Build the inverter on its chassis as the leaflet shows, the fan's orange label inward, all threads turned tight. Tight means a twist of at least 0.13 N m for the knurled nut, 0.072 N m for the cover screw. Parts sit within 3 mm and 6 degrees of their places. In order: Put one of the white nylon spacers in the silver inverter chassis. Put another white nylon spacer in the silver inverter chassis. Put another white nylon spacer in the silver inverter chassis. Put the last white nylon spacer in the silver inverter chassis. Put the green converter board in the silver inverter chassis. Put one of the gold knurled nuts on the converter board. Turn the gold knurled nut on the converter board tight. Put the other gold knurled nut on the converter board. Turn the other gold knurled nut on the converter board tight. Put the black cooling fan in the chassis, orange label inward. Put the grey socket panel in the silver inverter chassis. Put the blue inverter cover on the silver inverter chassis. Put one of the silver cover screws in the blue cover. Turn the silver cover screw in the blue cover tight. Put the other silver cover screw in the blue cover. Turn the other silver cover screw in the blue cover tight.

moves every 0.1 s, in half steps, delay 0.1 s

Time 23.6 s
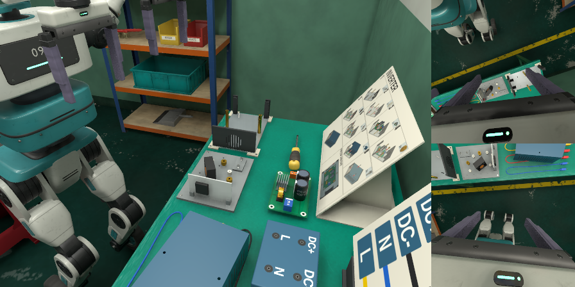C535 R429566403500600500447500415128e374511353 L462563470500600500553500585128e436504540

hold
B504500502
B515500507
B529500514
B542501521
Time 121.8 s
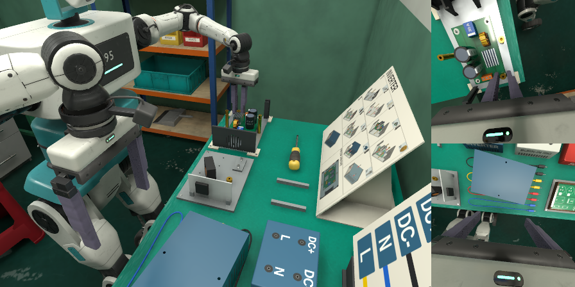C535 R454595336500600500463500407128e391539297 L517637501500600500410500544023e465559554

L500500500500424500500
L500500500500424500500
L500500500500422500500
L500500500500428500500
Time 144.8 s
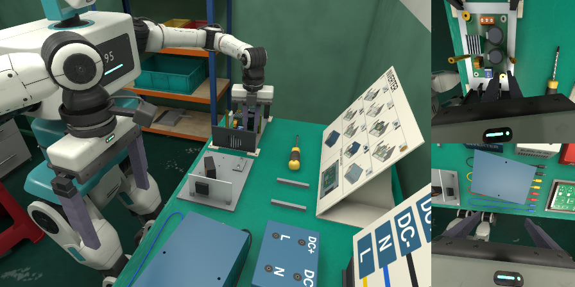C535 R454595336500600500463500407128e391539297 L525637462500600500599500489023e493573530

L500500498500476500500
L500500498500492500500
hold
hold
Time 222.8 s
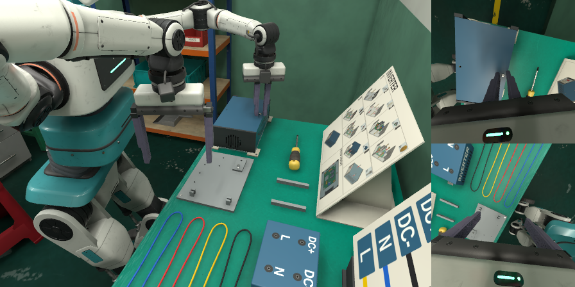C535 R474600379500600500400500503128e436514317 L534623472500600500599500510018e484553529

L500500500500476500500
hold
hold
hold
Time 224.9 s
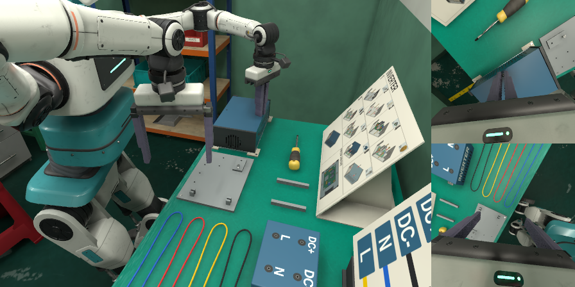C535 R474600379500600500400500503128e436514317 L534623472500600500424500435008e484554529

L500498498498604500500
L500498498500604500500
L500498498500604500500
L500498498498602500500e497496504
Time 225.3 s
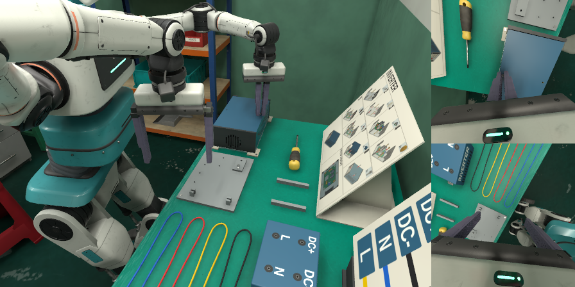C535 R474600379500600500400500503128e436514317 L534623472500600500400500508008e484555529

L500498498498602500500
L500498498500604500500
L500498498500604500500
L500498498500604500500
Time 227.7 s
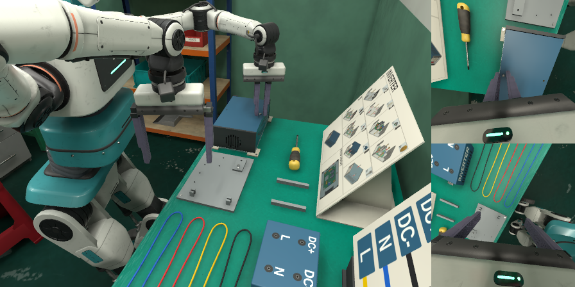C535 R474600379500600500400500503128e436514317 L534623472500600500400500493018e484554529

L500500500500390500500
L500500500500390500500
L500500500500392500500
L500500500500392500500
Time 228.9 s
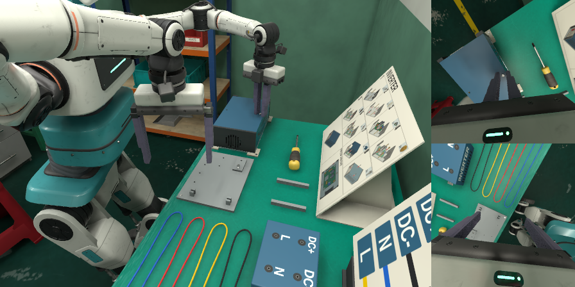C535 R474600379500600500400500503128e436514317 L534623472500600500583500444018e484554529

L500498500500390500500
L500500500500396500482
L500500500500420502500
L500500500500450502500
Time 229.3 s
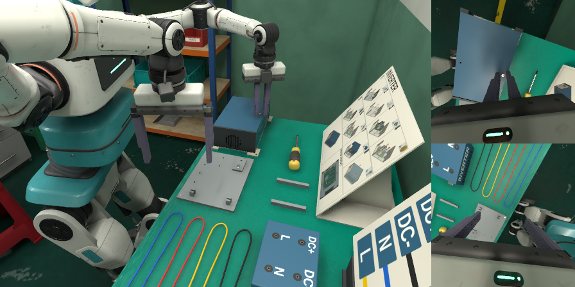C535 R474600379500600500400500503128e436514317 L534623472500600500598500518018e484552528

L500500500500476500500
hold
hold
L500500500500500500500
hold
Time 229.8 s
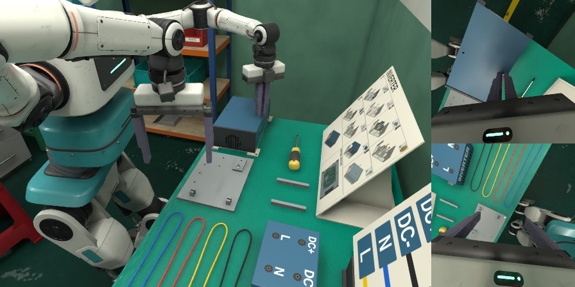C535 R474600379500600500400500503128e436514317 L534623472500600500594500534007e484552528

hold
L500502500500544500500
L500502500500588500500
L500502500500602500500
L500502500500602500500
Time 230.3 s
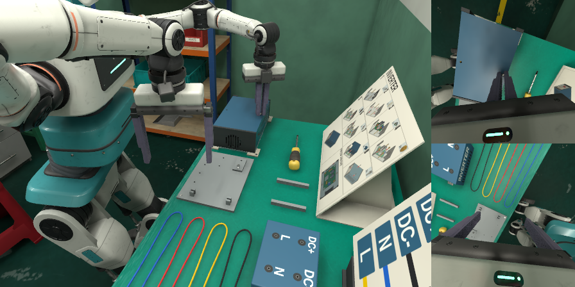C535 R474600379500600500400500503128e436514317 L534623472500600500600500502007e484553528

L500502500500604500500
L500502500498604500500e500500502
L500500500498604500500
L500500500500604500500
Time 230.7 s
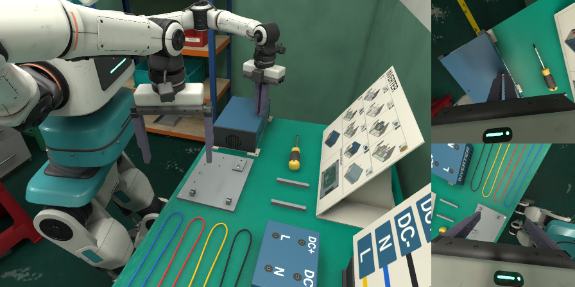C535 R474600379500600500400500503128e436513317 L534623472500600500572500431007e484553528

L500500500500604500500
L500500500500604500500
L502500500498604500500
L502500500498604500500
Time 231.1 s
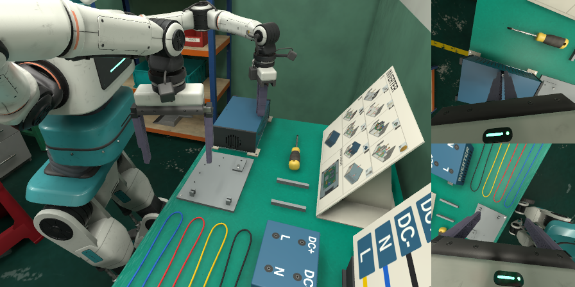C535 R474600379500600500400500503128e436513317 L534623472500600500502500400007e484554528

L500500500500602500500
L500500500500604498500e500498500
L500500498500604500500
L500500498500604500500
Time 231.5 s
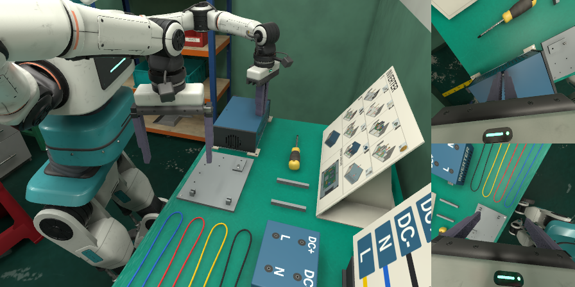C535 R474600379500600500400500503128e436513317 L534623472500600500431500428007e484554529

L500500498498604500500
L500500498498604500500
L500500498500604500500
L500500498500604500500e500494498
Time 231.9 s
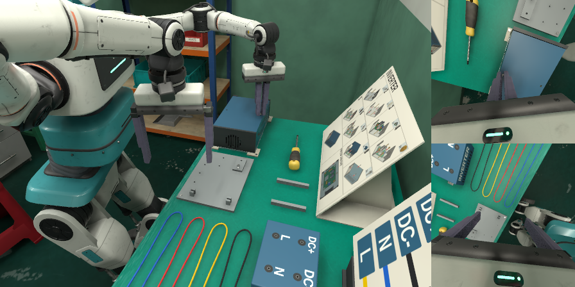C535 R474600379500600500400500503128e436514317 L534623472500600500400500498007e484555529

L500500498500604500500
L500500500500604500500
L500500500500604500500
L500500500500604500500
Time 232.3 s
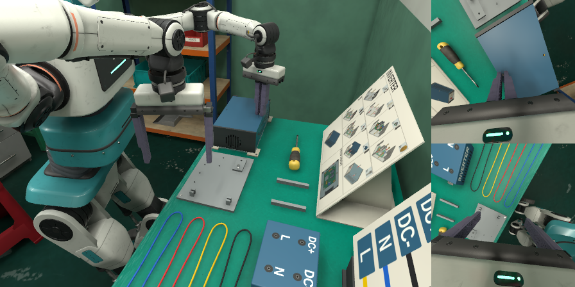C535 R474600379500600500400500503128e436514317 L534623472500600500428500570007e484555529

L500500498500602500500
L500500500500602500500
L500500500500604500500
L500500500500600500500
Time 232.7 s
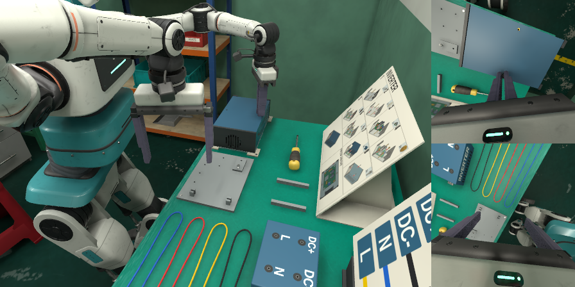C535 R474600379500600500400500503128e436514317 L534623472500600500498500600007e484555529

L500500500500576500500
L500500500500546500511e500496500
L500500500500508500500
L500500500500472500500
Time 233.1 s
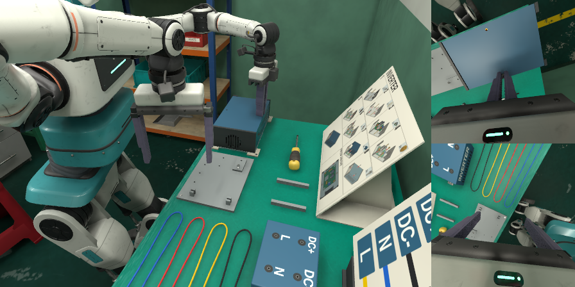C535 R474600379500600500400500503128e436514317 L534623472500600500552500585007e484556529

L500500500500436500500
L500502500500408500500
L500500500500396500500
L500500500500396500500e500496500
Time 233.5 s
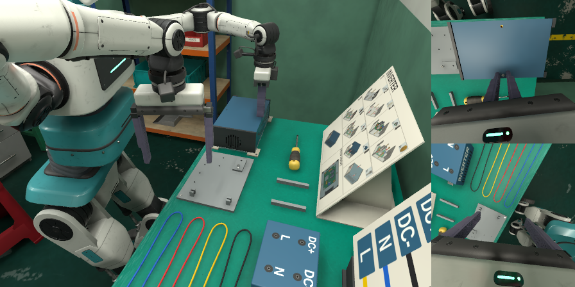C535 R474600379500600500400500503128e436514317 L534623472500600500512500599018e484556529

L500500500500396500500
L500500500500394500500
L500500500500394500500
L500500500500396500500e500492498
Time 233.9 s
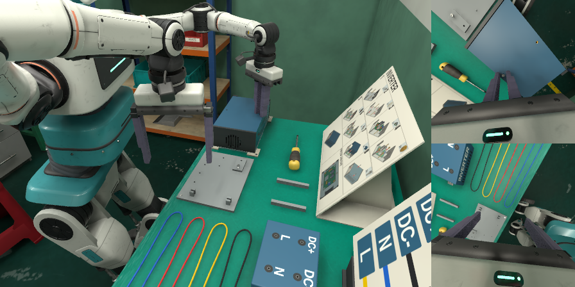C535 R474600379500600500400500503128e436513317 L534623472500600500438500578018e484555529

L500500500500396500500
L500498500498394500500
L500500500500394500500
L500502500500394500500
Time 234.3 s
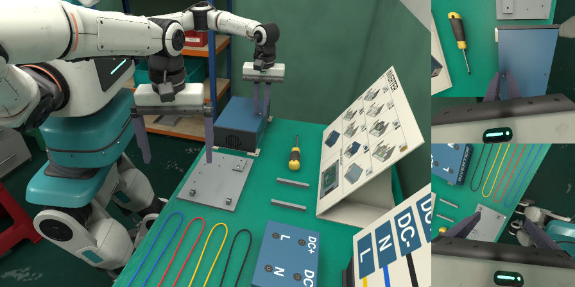C535 R474600379500600500400500503128e436514317 L534623472500600500400500510018e484554529

L500500500500396500500
L500500500500396500500
L500500500500394500500
L500500500500394500500
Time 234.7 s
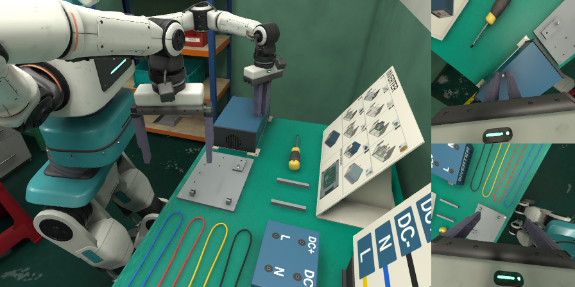C535 R474600379500600500400500503128e436514317 L534623472500600500423500436018e484554528

L500500500500396500500e500494500
L500500500500396500500
L500500500500394500500
L500500500500394500500
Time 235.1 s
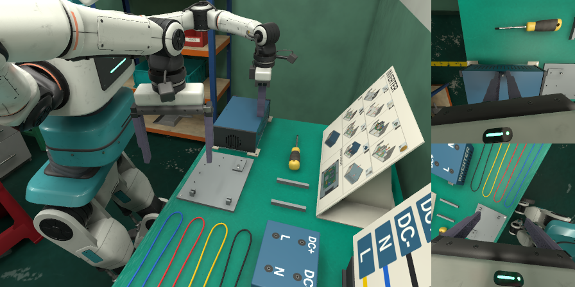C535 R474600379500600500400500503128e436514317 L534623472500600500492500400018e484554528

L500500500500396500500
L500500500500396500500
L500500500500394500500e500494500
L500500500500394500500
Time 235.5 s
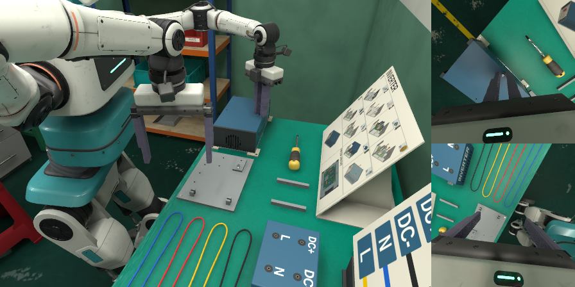C535 R474600379500600500400500503128e436514317 L534623472500600500566500425018e484554529

L500500500500396500500
L500500500500400502482
L500500500500422502500
L500500500500450500500
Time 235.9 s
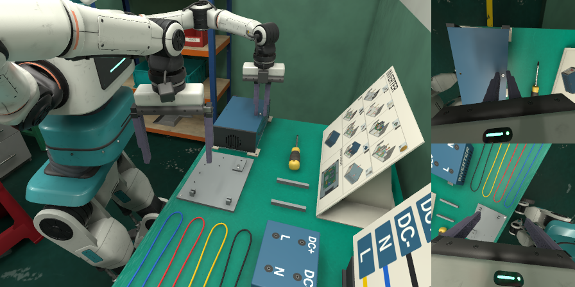C535 R474600379500600500400500503128e436513317 L534623472500600499600500493018e484553529

L500500500500476500500
L500500500500492500500
hold
hold
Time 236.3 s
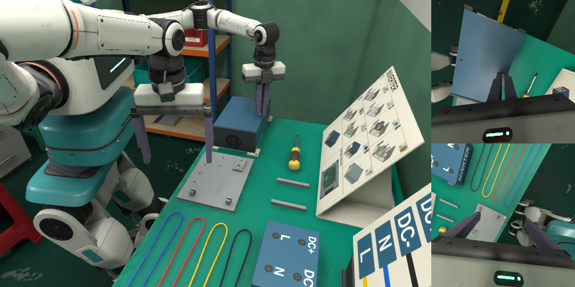C535 R474600379500600500400500503128e436513317 L534623472500600499599500517007e484553529

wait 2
L500500500500546500500e500494498
L500500500500590500500
L500500500500606500500
L500500500500606498500
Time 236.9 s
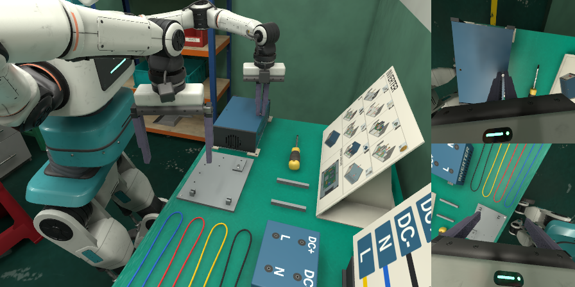C535 R474600379500600500400500503128e436514317 L534623472500600500599500484007e484553528

L500500500500606498500
L500500500500606500500
L500500500500608500500
L500500500500608500500
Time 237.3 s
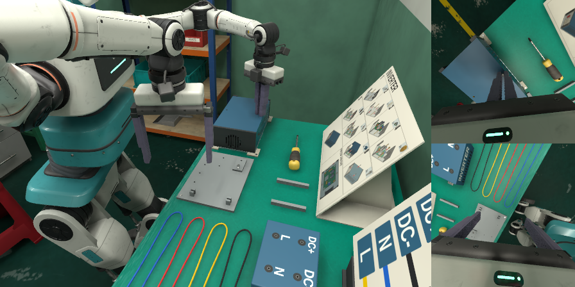C535 R474600379500600500400500503128e436514317 L534623472500600500557500418007e484554529

L500500500498606500500e500494500
L500500500498606500500
L500500500500606500500
L500500500500608500500
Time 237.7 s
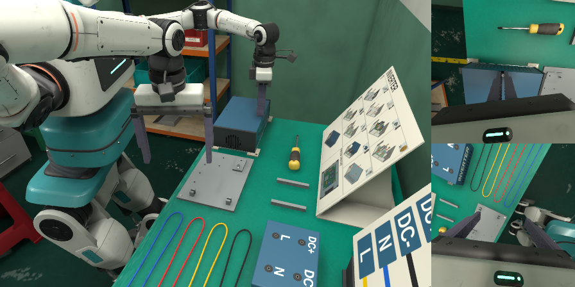C535 R474600379500600500400500503128e436514317 L534623472500600500479500402007e484553529

L500500498500608500500
L500500498498606500500
L500500498498606500500
L500500498500606500500
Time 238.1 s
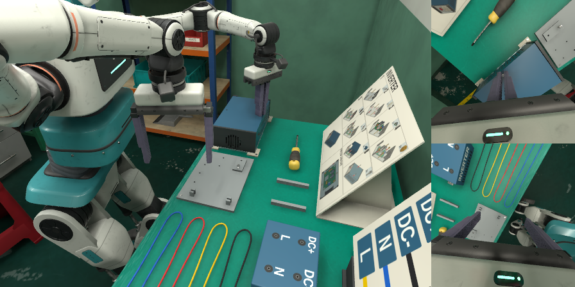C535 R474600379500600500400500503128e436514317 L534623472500600500415500448007e484554529

L500500498500608500500
L500500498498608500500
L500500500498608500500e500498502
L500500500500600500510
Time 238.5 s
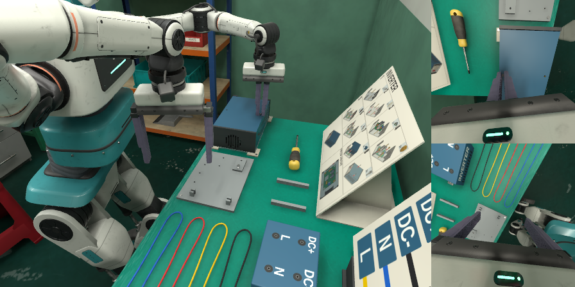C535 R474600379500600500400500503128e436514317 L534623472500600500403500525008e484555529

L502500500500562500500
L500500500500522500500
L500500500
hold
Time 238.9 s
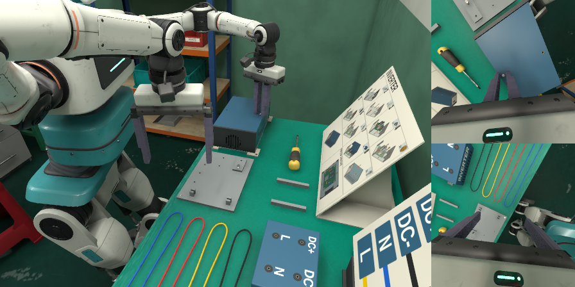C535 R474600379500600500400500503128e437513317 L534623472500600500426500568018e484555529

hold
L500500500500500500482
hold
hold
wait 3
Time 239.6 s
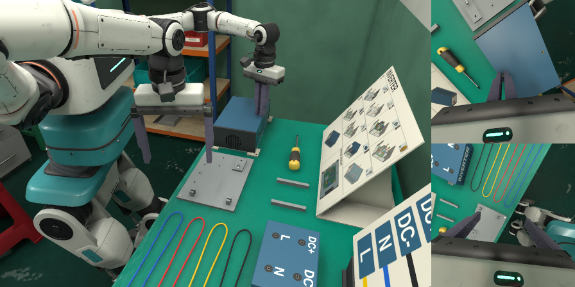C535 R474600379500600500400500503128e436513317 L534623472500600500426500568008e484555529

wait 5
L500500500500506500500
L500500500500518500500
L500500500500528500500
L500500500500494500500
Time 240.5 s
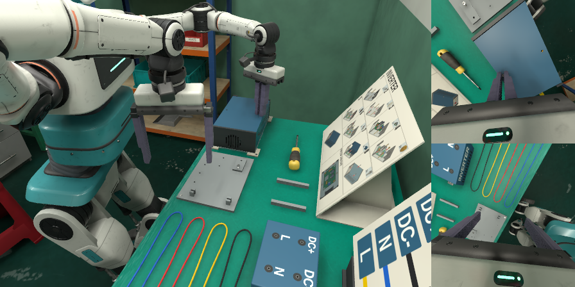C535 R474600379500600500400500503128e436513317 L534623472500600500430500572007e484555529

hold
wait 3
L500500500500500500510
L500500500500500500507
hold
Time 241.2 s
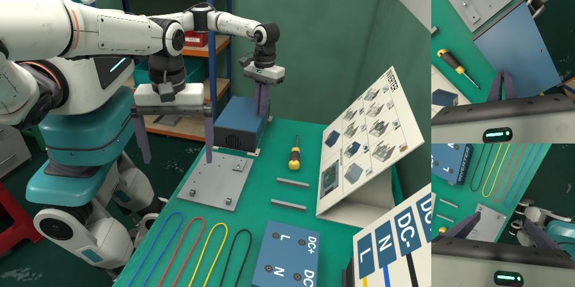C535 R474600379500600500400500503128e436513317 L534623472500600500429500570007e484555529

hold
hold
hold
hold
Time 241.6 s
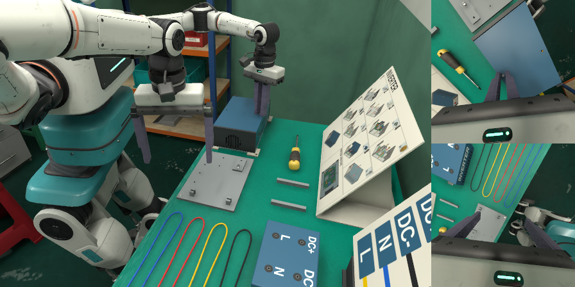C535 R474600379500600500400500503128e436513317 L534623472500600500429500570014e484555529

hold
hold
hold
L500500500500496500500
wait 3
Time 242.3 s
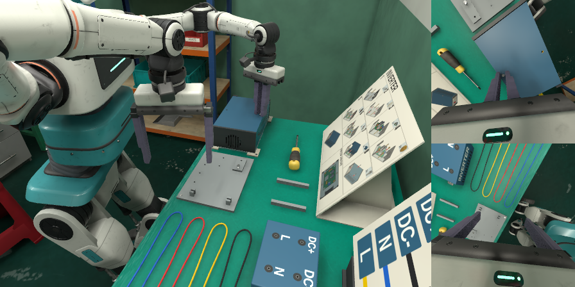C535 R474600379500600500400500503128e436513317 L534623472500600500427500569014e484555529

hold
hold
L500500500500500500486
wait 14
L500500500500502500500
L500500500500510500500
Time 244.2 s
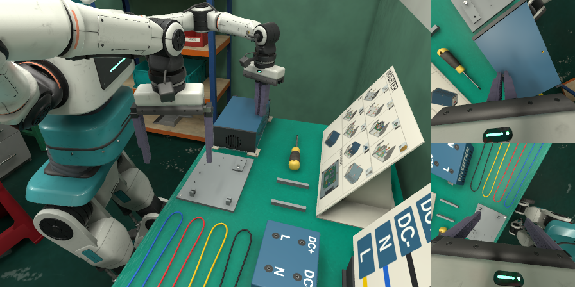C535 R474600379500600500400500503128e436513317 L534623472500600500427500569007e484555529

L500500500500516500500
L500500500500518500500
L500500500500494500500
hold
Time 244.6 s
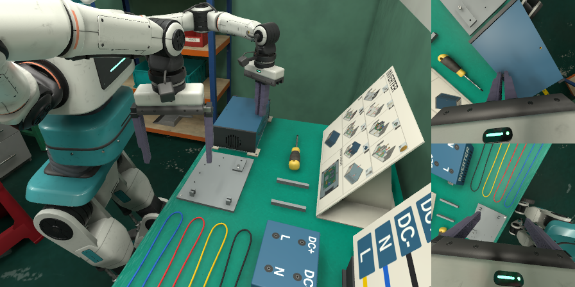C535 R474600379500600500400500503128e436513317 L534623472500600500434500575007e484555529

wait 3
L500500500500500500510
L500500500500500500507
hold
hold
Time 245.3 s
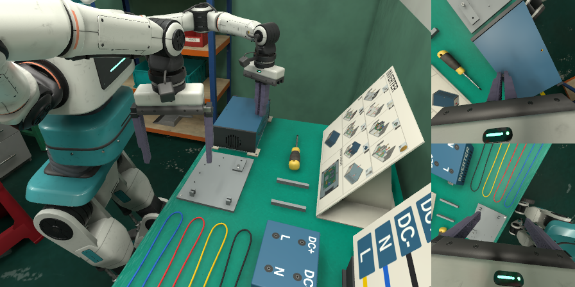C535 R474600379500600500400500503128e436513317 L534623472500600500430500571011e484555529

hold
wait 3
L497492495500492500500
L494486485500482500500
L484484463500468500500
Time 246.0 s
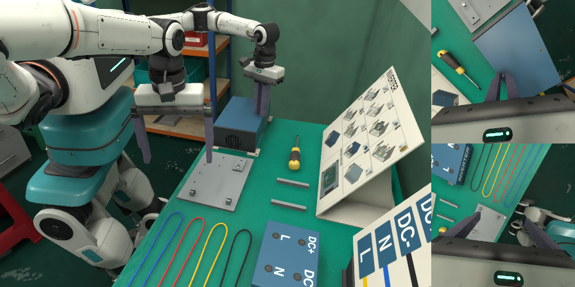C535 R474600379500600500400500503128e436513317 L533623472500600500428500569014e484555529

L472486439500452500503
L463490419500442500500
L458494408500436500500
L457496404500434500500
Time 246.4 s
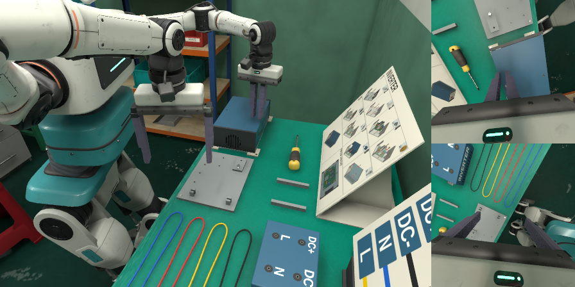C535 R474600379500600500400500503128e436513317 L528620459500600500409500542014e487554522

L457498404500434500500
L457502406500434500500
L459508406500432500500
L460516412500432500500
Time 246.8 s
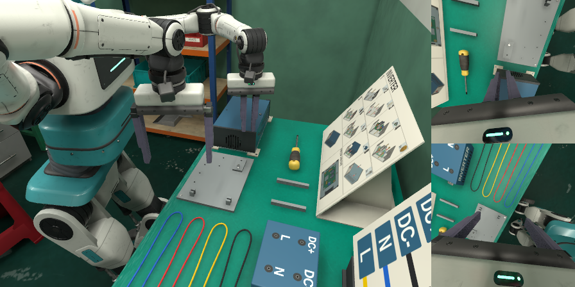C535 R474600379500600500400500503128e437513317 L519619438500600500400500494017e492553508

L464524423498434500503e506506436
Re502500502 L478544450498440500500e503512460
L490560476498450500500e501524480
L497552493500470500500
